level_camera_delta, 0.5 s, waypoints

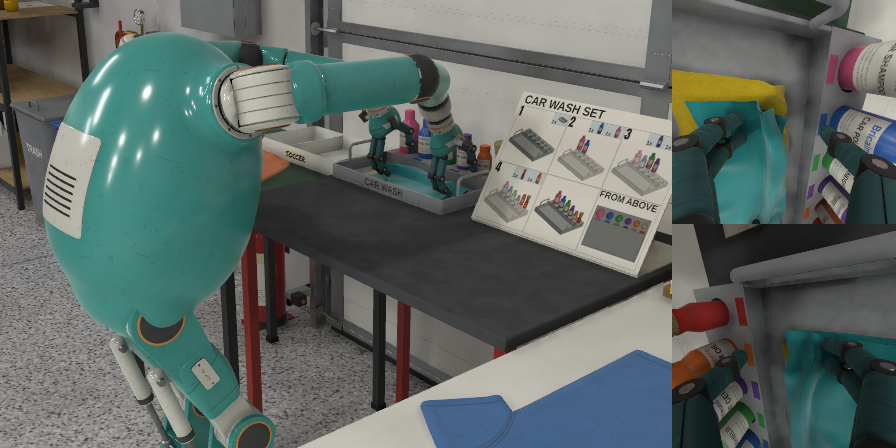R 286 626 2033, 33 91 25, -72 42 -56, 81, tips 0 -49 145, 12 49 145, -12 48 144. L 151 620 2187, 33 91 25, 72 -41 56, 82, tips 0 49 146, 12 -52 146, -12 -49 147. Base. Camera 1468, 0 34 94, 100 1 0

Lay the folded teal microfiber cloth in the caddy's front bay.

R492464494499500500512t500500500i500505502m500514501 L496461497500500500498t500501500i500503501m500501499 B500500500
